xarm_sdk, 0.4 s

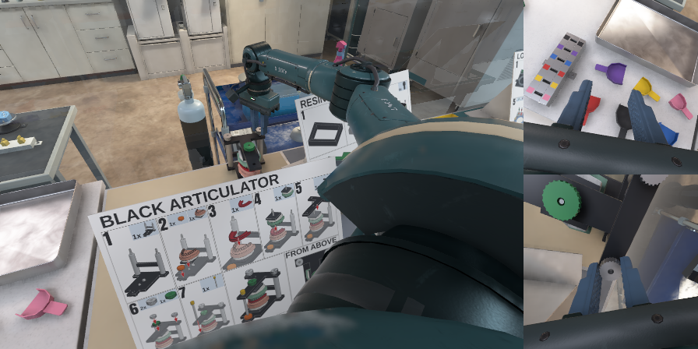R 519 -552 993, -1 -2 -100, 100 0 -1, 23. L 540 388 1140, 68 -18 -71, -26 -97 0, 43. Base. Head -49 43. Camera 83 -63 1419, 48 -55 -69, -75 -66 0
right.set_servo_cartesian([519.1, -552.1, 992.6, -179.7, 0.9, 90.3])
right.set_gripper_position(182)
left.set_servo_cartesian([540.4, 387.6, 1140.2, 179.7, -44.7, -14.8])
left.set_gripper_position(334)
base.move(0.0, 0.0, 0.0)
head.move(-48.8, 43.3)

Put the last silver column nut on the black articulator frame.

right.set_servo_cartesian([521.3, -549.8, 993.1, -179.7, 0.2, 90.7])
right.set_gripper_position(0)
left.set_servo_cartesian([541.2, 388.2, 1139.3, 179.6, -44.7, -14.8])
base.move(0.0, 0.1, 0.0)
head.move(-48.7, 43.3)
